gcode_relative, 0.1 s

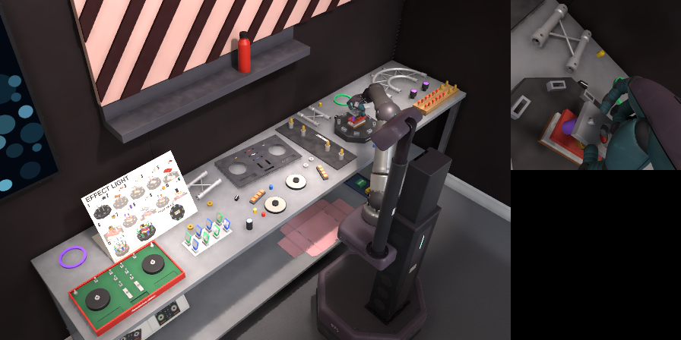R 552 -415 119, 0 -20 -98, 100 -7 2, 25, tips 16 20 107, 17 74 107, 6 45 63, -10 43 56, -22 41 51. Base. Camera -693 1327 1588, 57 -48 -67, -65 -76 -1

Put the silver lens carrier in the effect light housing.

G91 G1 X0.0 Y0.0 Z0.0 A0.0 B0.0 C0.0 S9.2
